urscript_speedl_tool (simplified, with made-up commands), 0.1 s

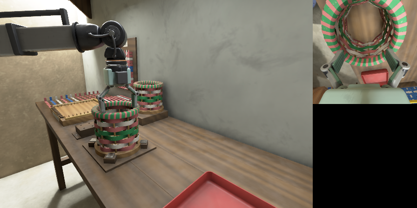R -122 167 509, 1 100 -1, 85 0 53, 96. Base. Camera 327, 0 28 96, 100 0 0

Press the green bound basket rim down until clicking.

speedl(in_tool([0.000, 0.001, -0.130, 0.00, 0.00, 0.00]), a=5)
rq_move(1)
set_base([0.000, 0.000, 0.00])
